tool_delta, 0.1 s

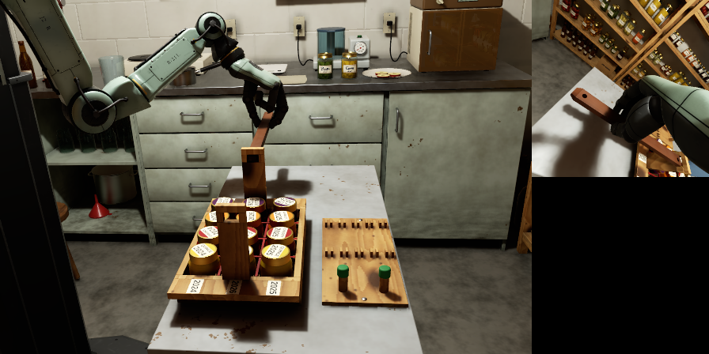R -18 352 1224, 0 100 -8, 99 -1 -14, 18, tips 19 37 148, 31 73 149, 8 74 150, -13 52 67. Base. Camera 531, -2 38 92, 100 5 0

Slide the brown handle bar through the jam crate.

R494501500500500501485t503528490i498486495m500486493r500500500 B500500500
